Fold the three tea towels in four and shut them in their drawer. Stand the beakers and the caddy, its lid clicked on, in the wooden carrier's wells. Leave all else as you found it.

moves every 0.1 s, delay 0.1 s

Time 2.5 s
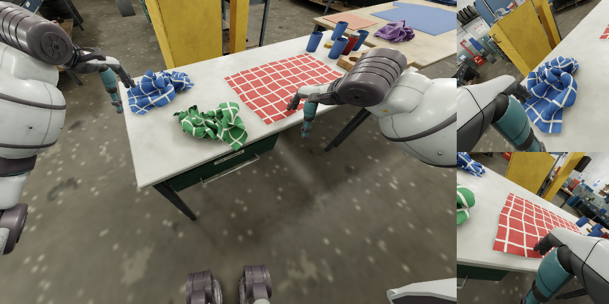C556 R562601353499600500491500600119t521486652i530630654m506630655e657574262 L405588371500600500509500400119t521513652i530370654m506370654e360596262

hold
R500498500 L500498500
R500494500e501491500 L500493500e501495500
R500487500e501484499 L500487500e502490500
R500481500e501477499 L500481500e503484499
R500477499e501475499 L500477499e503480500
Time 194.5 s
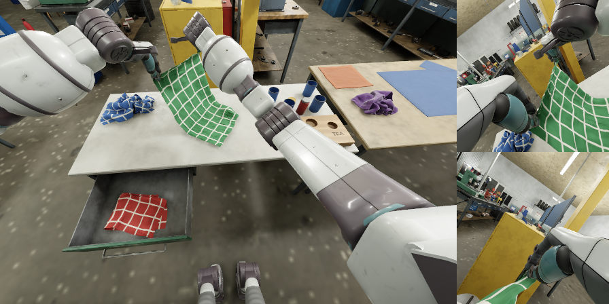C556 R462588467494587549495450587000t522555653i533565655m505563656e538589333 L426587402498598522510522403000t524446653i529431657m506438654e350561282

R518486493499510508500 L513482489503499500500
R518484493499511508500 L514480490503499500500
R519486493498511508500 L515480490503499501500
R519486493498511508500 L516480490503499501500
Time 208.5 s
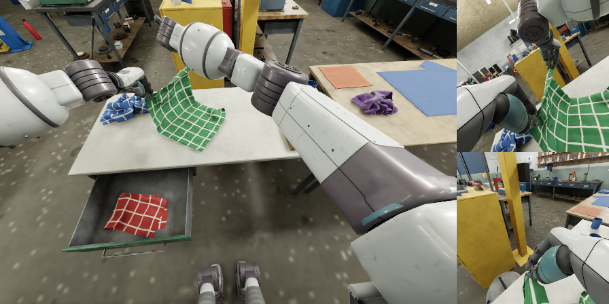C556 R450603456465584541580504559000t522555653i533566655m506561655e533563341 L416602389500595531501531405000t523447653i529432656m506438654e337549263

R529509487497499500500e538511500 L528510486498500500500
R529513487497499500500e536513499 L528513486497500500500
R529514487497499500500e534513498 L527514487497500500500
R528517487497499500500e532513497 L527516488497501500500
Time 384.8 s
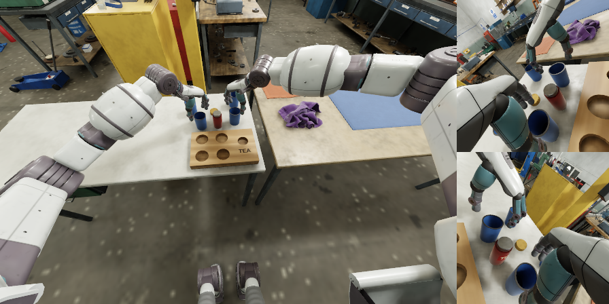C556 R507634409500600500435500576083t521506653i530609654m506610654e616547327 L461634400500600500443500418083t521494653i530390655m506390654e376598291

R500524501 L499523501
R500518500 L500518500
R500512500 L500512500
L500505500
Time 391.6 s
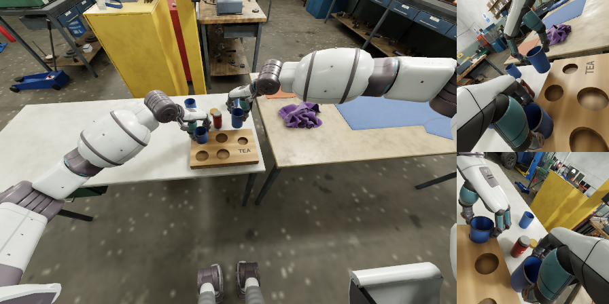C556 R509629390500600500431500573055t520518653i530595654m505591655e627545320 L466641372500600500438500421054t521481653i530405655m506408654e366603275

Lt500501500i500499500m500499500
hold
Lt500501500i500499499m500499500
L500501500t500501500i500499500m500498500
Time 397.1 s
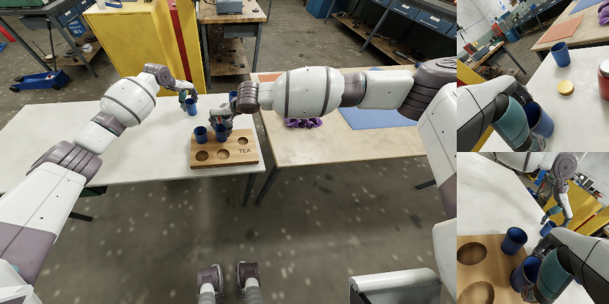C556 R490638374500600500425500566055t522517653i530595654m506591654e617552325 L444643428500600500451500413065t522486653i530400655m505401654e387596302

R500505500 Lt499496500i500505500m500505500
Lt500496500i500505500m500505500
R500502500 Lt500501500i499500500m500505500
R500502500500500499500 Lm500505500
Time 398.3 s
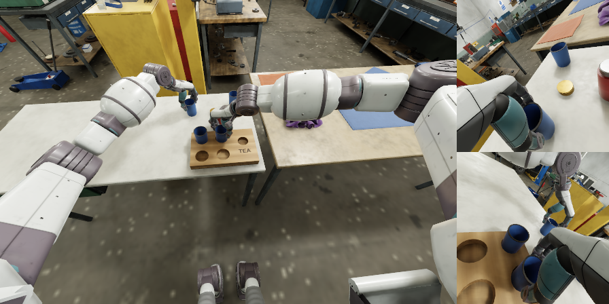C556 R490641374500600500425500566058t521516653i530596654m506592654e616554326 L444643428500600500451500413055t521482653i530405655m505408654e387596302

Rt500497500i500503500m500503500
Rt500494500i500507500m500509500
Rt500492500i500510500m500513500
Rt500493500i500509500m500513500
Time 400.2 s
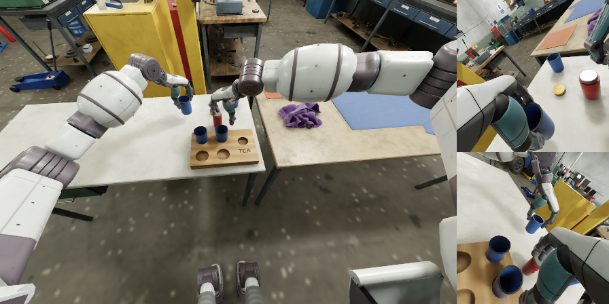C556 R493624383500600500427500568083t521506653i530610654m506610654e618544326 L442629415500600501449501414055t521482653i530405655m505408654e376592295

R510498537500504500500e494498504 L496497464499503499500
R509497537501504500500e492499505 L496498463499503500500
R508497537501503500500e491499505 L497497463499503500500
R509500536500503500500e490500506 L497500463
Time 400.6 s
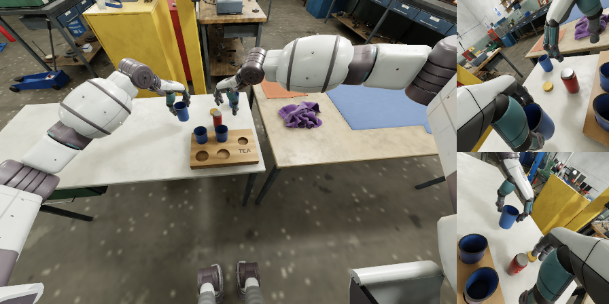C556 R496623398500600500431500572083t521506653i530610654m506610654e616543327 L440628400499600501445500416055t521482653i530405655m505408654e366593285

R509500537500504500500e490500506 L497499464499502499500
R508500537501504500500e488501507 L498500463499502500500
R508499537501503500500e487501507 L499499463500503500500
R509498537501503500500 L500499463
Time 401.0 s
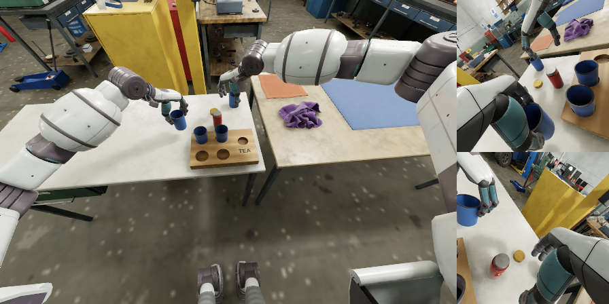C556 R500623413500600499434500575083t521506653i530610654m506610654e611543330 L439628385499600500443500418055t521482653i530405655m505408654e358593275

R508500537501504500500 L501500463499503499500
R508500537501504500500 L504499464499503499500
R508500537501504500500 L507499465499503500500
R508501537500504500500e481502509 L511500465499503500500
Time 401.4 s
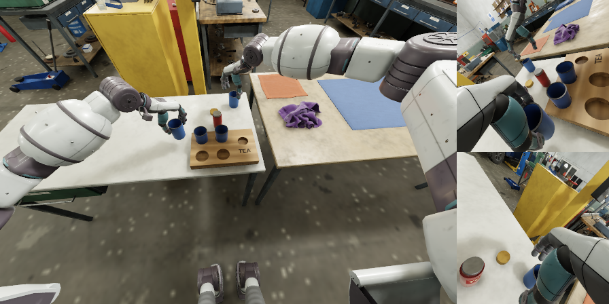C556 R503622428500600500438500578083t521506653i530610654m506610654e605544333 L440628370500600501440501420055t521482653i530405655m505408654e352591265

R507503536e478503509 L514500466499503500500
R506509534501502499500 L518500469499503500500
R505518529501502499500 L521499472500503500500
R504530518501502500500 L526502476499503499500
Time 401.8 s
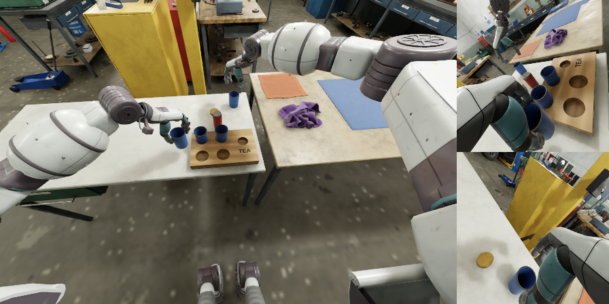C556 R506625443500600499441501581083t521506653i530610654m506610654e596547337 L446628357499600500437500422055t521482653i530405655m505408654e348590259

R502536508 L530501481499503499500
R501534502e493516501 L534501487
R500530501 L535503490500501500500
R501522500 L531507494500501500500
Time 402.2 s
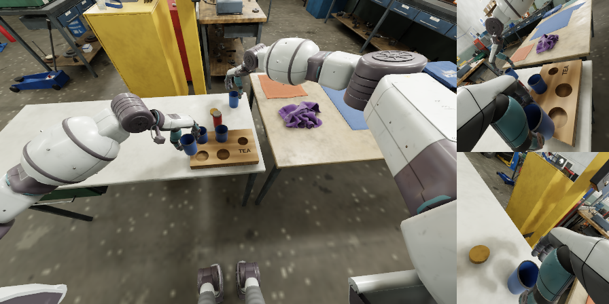C556 R506638446500600500442500581083t521506653i530610654m506610654e590555338 L459629349500600500434500425055t521482653i530405655m505408654e351594260

R500517499 L524512495
R500507500 L516512498
L509511499
L504506500
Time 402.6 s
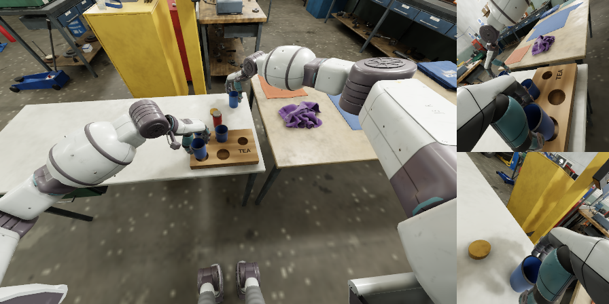C556 R506644446500600500442500581083t521506653i530610654m506610654e589558338 L467633347500600500434500425055t521482653i530405655m505408654e357600264

hold
L500500500
hold
Rt500503500i500497500m500498500
Rt500506500i500494500m500495500 L500501500
Rt500506500i500494500 L500503499
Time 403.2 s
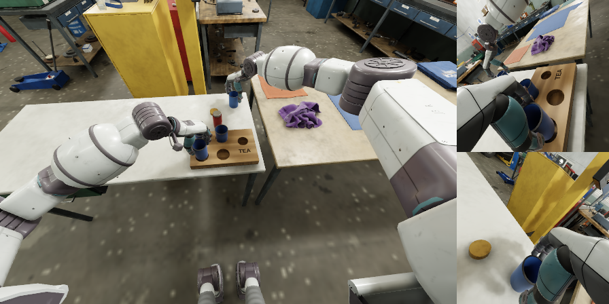C556 R506644446500600500442500581081t521507653i530608654m506609654e589558338 L468634347500600500434500425055t521482653i530405655m505408654e358602264

Rt500506500i500494500m500495500 L500507499e498500499
Rt500505500i500494500m500495500 L500509499
Rt500505500i500495500m500495500 L500511500
Rt500504500i500495500m500495500 L500510500
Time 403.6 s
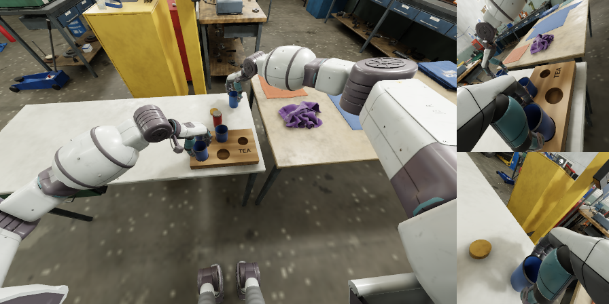C556 R506644446500600500442500581067t521514653i530601654m506603654e589558338 L468637347500600500434500425055t521482653i530405655m505408654e358601263

Rt500504500i500495500m500495500 L500510500
R500501500t500504500i500495500m500495500 L500508500
Rt500499500i500501500m500495500 L500505500
Ri500501500m500495500 L500503500
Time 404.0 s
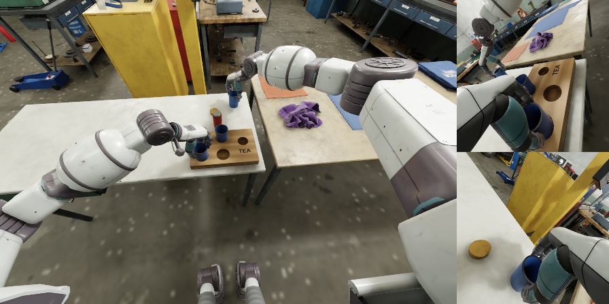C556 R506643446500600500442500581059t521517653i530597654m506597654e589558338 L468641347500600500434500425055t521482653i530405655m505408654e358603262

Rm500495500
Rm500495500
Rt500502500i500499500m500501500
Rt500508500i500496500m500500499
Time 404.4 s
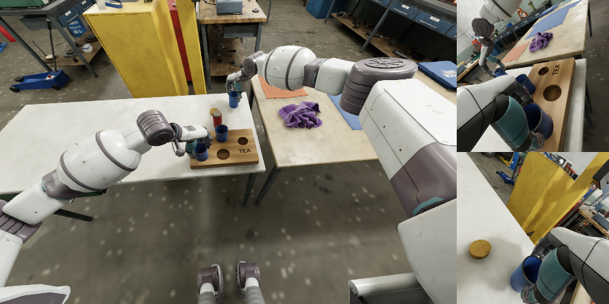C556 R506644446500600500442500581059t521515653i530598654m506592654e589558338 L468641347500600500434500425055t521482653i530405655m505408654e358603262

Rt501512499i500493499m500499499 Lt500491499i499507499
Rt501512499i500493499m500496499 Lt500497500i500502500m500501500
Rt501512499i499492499m500495499 Lt500501500i500499500m500499500
Rm500494499
Ri499492499 Lt500501500i500499500m500499500
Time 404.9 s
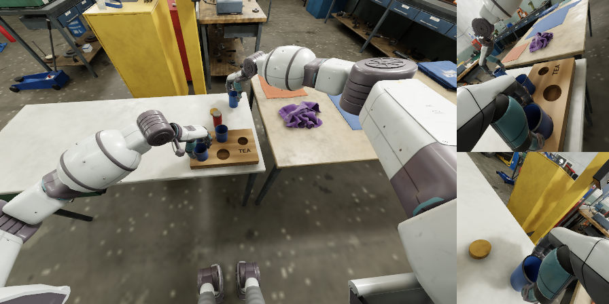C556 R506644446500600500442500581055t521519653i530596654m506592654e589558338 L468641347500600500434500425057t521483653i530404655m505408654e358603262

Rm500495500 Li500499500m500499500
Lt500503500i500497500m500497500
Lt500507500i500493500m500491500
Lt500509500i500491500m500487500
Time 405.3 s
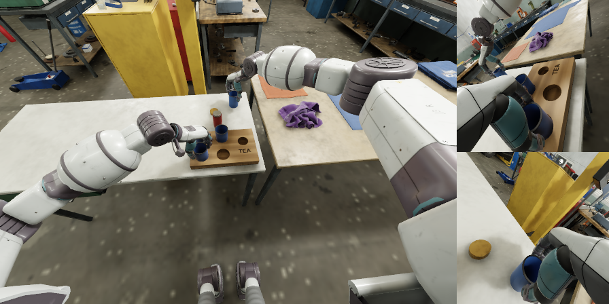C556 R506643446500600500442500581055t521519653i530596654m505592655e589558338 L468641347500600500434500425061t521485653i530402655m505405654e358603262

Lt500506500i500492500
Lt500502500
Lm501498500
R500500500
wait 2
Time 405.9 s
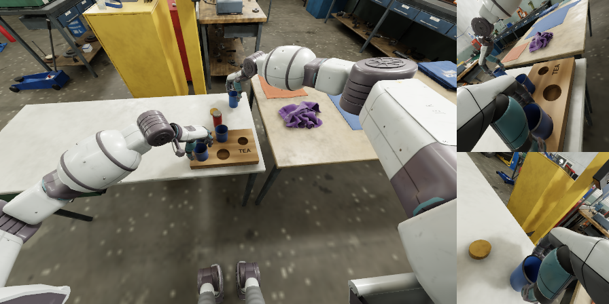C556 R506643446500600500442500581055t522519653i530596654m505592655e589558338 L468641347500600500434500425078t521492653i530393655m506393654e358603262

R500492500 L500493500
R501483498 L500484500
R503473491t499512499e515481498 L500473500
R505470482500499500500 L499468501
R507473473500498500500 L493467508
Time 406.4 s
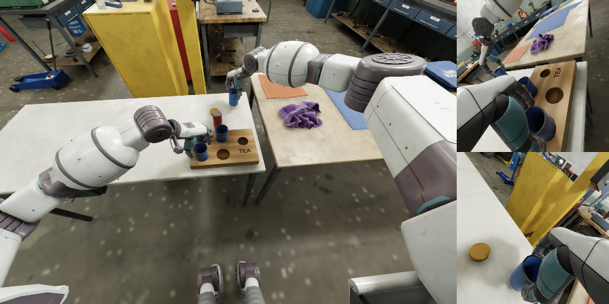C557 R507638444500600500442500581055t521519653i530596654m505592655e592554337 L468636347500600500434500425078t521492653i530393655m506393654e358601263

R508481466 L488471516
R508489462499498500500e533487486 L487481525
R507492461499497500500e531488486 L489490532
R506496461499497500500e529492485 L491496536
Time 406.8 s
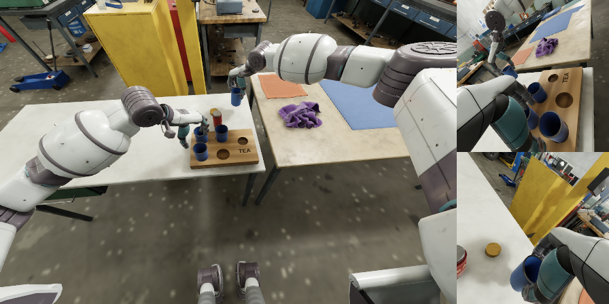C556 R510630432500600501440499580055t520519653i530596654m505592655e605548333 L464624353500600500434500425078t521492653i530393655m506393654e357596268

R506499460499497500500e528496485 L493499537
R505498460499497500500e526496485 L494498538501499500500
R505498459499497500500e524496485 L494499537
R505499459499497500500e523497484 L493499537
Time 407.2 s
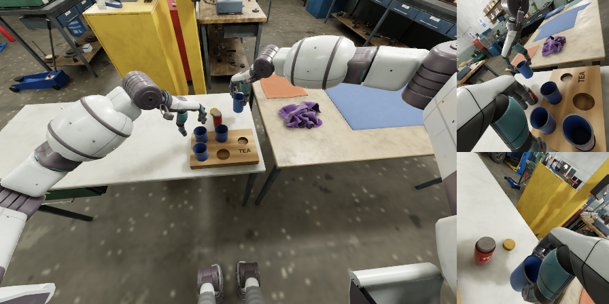C556 R512628416500600501437500577055t520519653i530596654m505592655e617545326 L461623368501600499434500425078t521492653i530393655m506393654e361595275

R505499460499497500500e522498484 L495499536
R505501459499497500500e522499484 L495501536500499501500
R504500459499497501500e521499484 L495501537
R504499460499497501500e520499484 L495499538
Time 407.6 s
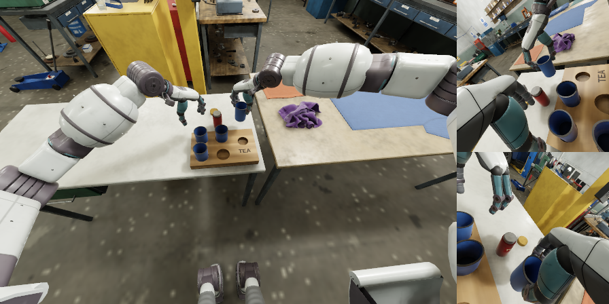C556 R514628399501600501434500575055t520519653i530596654m505592655e626544320 L459623383500600499434500424078t521492653i530393655m506393654e366595283

R504499460499497500500e518499484 L497499537
R504501459499497500500e517500484 L499501536501499500500
R503500459499497500500 L502502536
R500501460499497500500 L508505535
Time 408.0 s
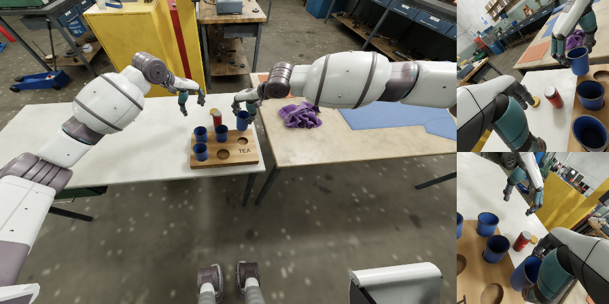C556 R516628383500600501431499572055t520519653i530596654m505592655e634544313 L457623399500600499435500424078t521492653i530393655m506393654e373593292

R495500461499496500500 L514507534
R489499462499496500500 L518508533501499500500
R485500463499496500500e500501500 L520510531
R478500466500496500500e494502506 L521512528
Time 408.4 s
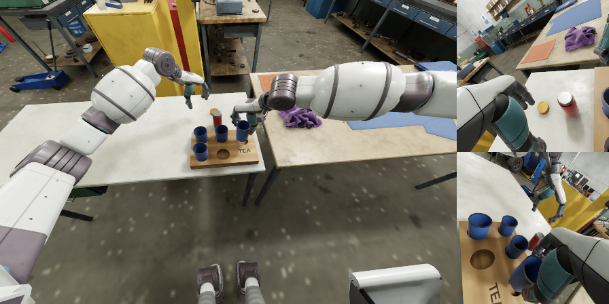C556 R514628367500600500427500569055t520519653i530596654m505592655e639546308 L462625413500600499435500424078t521492653i530393655m506393654e383593301

R472500471500497500500e488504512 L522514526501499501500
R468502477499497500500e481507517 L522518523
R465504481499497500500t502512498m501496498e477508520 L522523520
R468507487e477510519 L519528516
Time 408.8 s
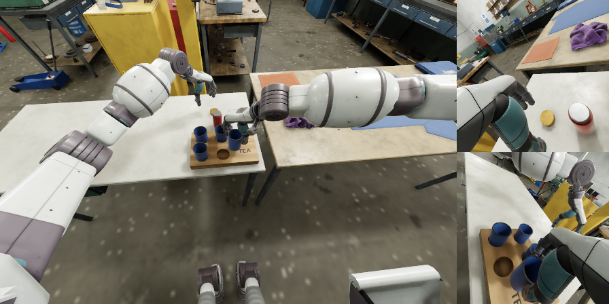C556 R504628354500600500424500565055t520519653i530596654m505592655e635548313 L471631423500600499436499423078t521492653i530393655m506393654e396593309

R474510490500499500500e480511516 L516530512
R484514493e486512510 L510532505
R491512496e492509505 L504528501
R496506499 L501521500
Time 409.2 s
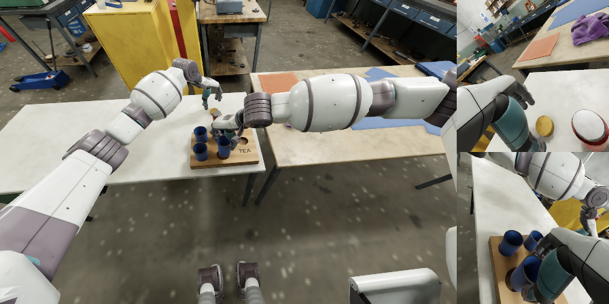C556 R494632349501600500423501564055t521519653i530596654m506592654e626552319 L477642428500600499436499423078t521492653i530393655m506393654e404596311

L500517499
L500509499
L500503500
L500500500
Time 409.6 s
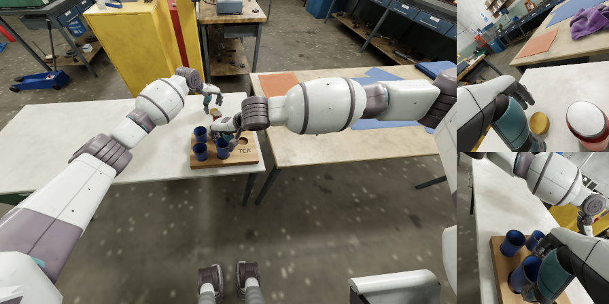C556 R492634349500600500423500564055t521519653i530596654m506592654e625553319 L478649429500600500436500423078t521492653i530393655m506393654e406598310

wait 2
R500500500t500512499
R500501500 L500501500
R500503499 L501503502
R499505499 L501505502
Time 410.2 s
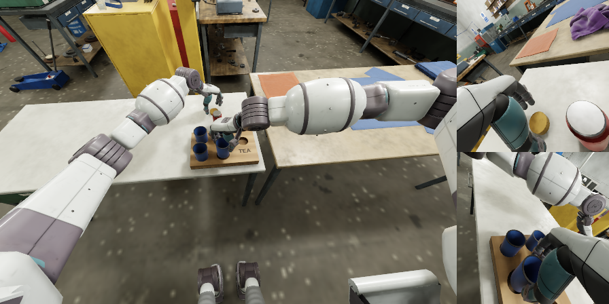C556 R492634349500600500423500564055t521519653i530596654m506592654e625553319 L477650429500600500436500423078t521492653i530393655m506393654e406598310

R499508499 L501507502
R500510500 L500509501
R500511500 L500510500
R500510500 L500509500
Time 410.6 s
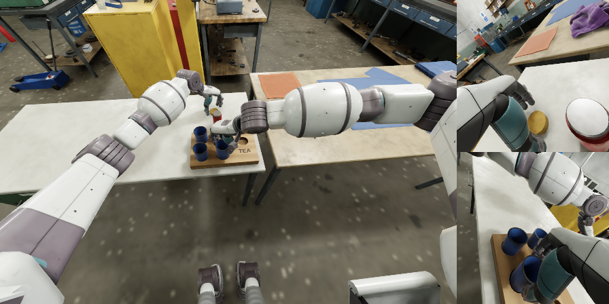C556 R492638349500600500423500564055t521519653i530596654m506592654e625555319 L478653429500600500437500423078t521492653i530393655m506393654e407599311

R500508500 L500507500
R501506500 L500505500
R501504500 L500504499
R500503500
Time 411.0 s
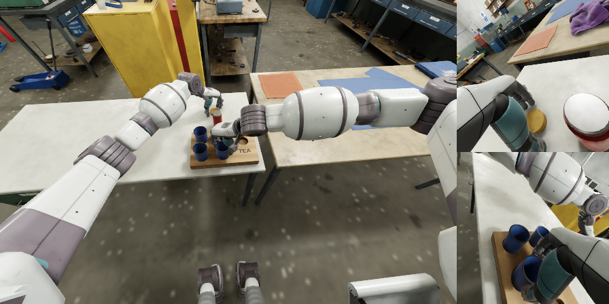C556 R492641349500600500423500564055t521519653i530596654m506592654e625558319 L478655429500600500436500423078t521492653i530393655m506393654e408600310

hold
L500500501
hold
hold
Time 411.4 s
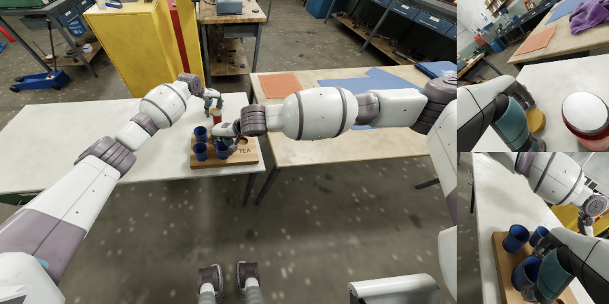C556 R492641349500600500423500564055t521518653i530596654m506592654e624558319 L478656429500600500436500423078t521492653i530393655m506393654e408601310

Rt500506500i500496500m500498500 Lt501495500i500503500m500503500
Rt500501500i500499500m500500501 Lt501494500i500505500m500505500
Rt500499500i500501500m500501500
Ri500501500 Lt500495500i500505500m500505500
Rt500499500i500501500m500501499 Lt500496500i500505500m500505500
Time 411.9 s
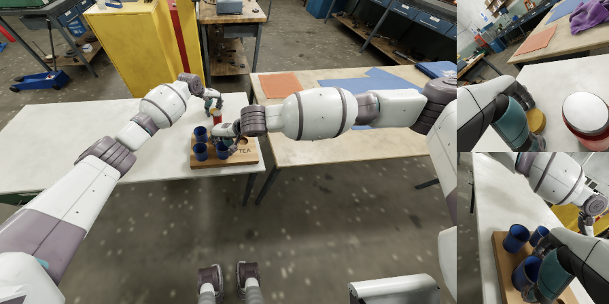C556 R492641349500600500423500564057t521517653i530597654m506593654e624558319 L478656429500600500436500423068t522486653i530397655m506398654e408600310

Rt500499500i500501500m500502500 Lt500496500i500505500
Rt500495500i500505500m500506500 Lt500496500i500505500m500505500
Rt500493500i500508500m500511500 Lt500496500i500505500m500504500
Rt501492500i500509500m500512500 Lt500496500i500505500m500504500
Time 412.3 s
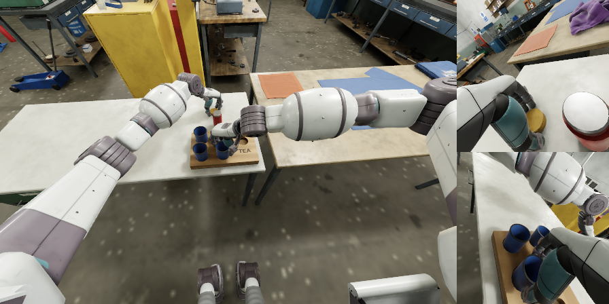C556 R492641349500600500423500564064t521514653i530600654m506597654e624558319 L478656429500600500436500423058t522482653i530403655m506403654e408600310

Rt501496500 Lt500496500i500505500m500504500
Lt500496500i500505500m500504500
Lt500496500i500505500m500504500
Lt500501500i500502500m500504500
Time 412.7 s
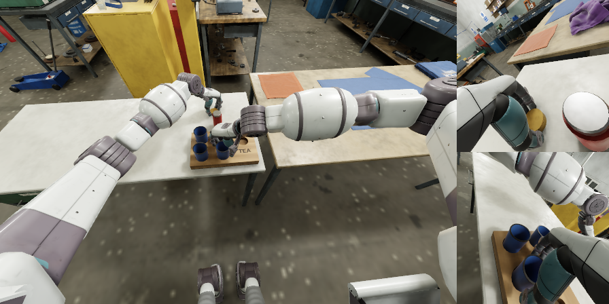C556 R492641349500600500423500564078t521509653i530607654m505607654e624558319 L478656429500600500437500423049t522478653i530409655m506408654e408600310

Li500500499m500504500
Lm500504501
Lm499504500
Li500499500m499505500
